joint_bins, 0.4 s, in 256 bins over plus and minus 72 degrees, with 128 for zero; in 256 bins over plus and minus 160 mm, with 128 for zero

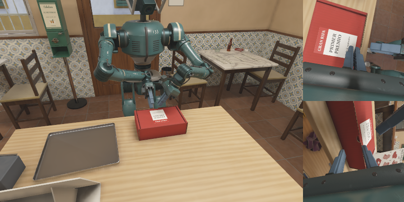R joints 73 9 -123 122 4 -108 33, 389 -17 932, 89 1 -45, 45 0 89, 42. L joints 52 26 -52 96 77 -83 -33, 463 14 985, -2 -55 -83, -100 -1 3, 4. Torso joints 458. Base. Camera 1188 -194 1474, -82 18 -54, 21 98 1

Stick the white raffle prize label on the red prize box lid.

144 156 142 149 160 149 115 220 123 145 139 139 140 127 121 133 128 128 128 128
